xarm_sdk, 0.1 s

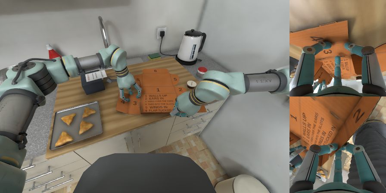R 420 -142 80, 26 27 -93, -96 -2 -27, 0, tips 0 -8 142, 5 5 142, -5 5 142. L 550 69 52, -4 -21 -98, 94 32 -11, 42, tips 0 29 147, 25 -13 146, -26 -15 147. Base. Head 0 47. Camera 103 -1 527, 68 0 -73, 0 -100 0
right.set_servo_cartesian([419.7, -142.2, 79.5, -163.6, 14.5, -84.6])
right.set_gripper_position(0)
right.move_thumb(0.0, -7.6, 142.2)
right.move_index(5.1, 4.5, 142.1)
right.move_middle(-5.2, 5.1, 142.0)
left.set_servo_cartesian([549.5, 69.3, 52.3, -173.7, 10.9, 109.7])
left.set_gripper_position(252)
left.move_thumb(0.0, 28.6, 146.6)
left.move_index(25.4, -12.9, 146.5)
left.move_middle(-26.0, -15.3, 146.8)
base.move(0.0, 0.0, 0.0)
head.move(0.0, 46.9)

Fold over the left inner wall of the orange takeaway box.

right.set_servo_cartesian([421.1, -141.7, 77.1, -163.9, 14.6, -84.6])
right.set_gripper_position(90)
right.move_thumb(0.0, 9.9, 131.3)
right.move_index(-16.9, -9.5, 123.1)
right.move_middle(15.3, -8.9, 124.5)
left.set_servo_cartesian([543.2, 49.4, 82.1, -173.1, 11.2, 112.9])
left.set_gripper_position(278)
left.move_thumb(0.0, 30.0, 147.3)
left.move_index(29.3, -14.6, 148.2)
left.move_middle(-26.4, -15.3, 146.1)
base.move(0.0, -0.1, 0.0)
head.move(-0.2, 46.9)
